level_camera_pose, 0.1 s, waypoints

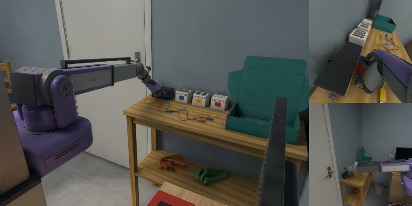R 25 505 1359, 15 91 38, 83 10 -55, 0, tips 16 33 104, 18 63 104, 7 33 70, -8 29 65, -18 30 57. Base. Camera 531, 0 38 93, 100 1 0
R506626590515591538583510445000t500500500i500500500m500500500r500500500l500500500 B500500500

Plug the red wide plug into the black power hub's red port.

R506626590515591538583510445003t500496501i500502501r500501499l500501500
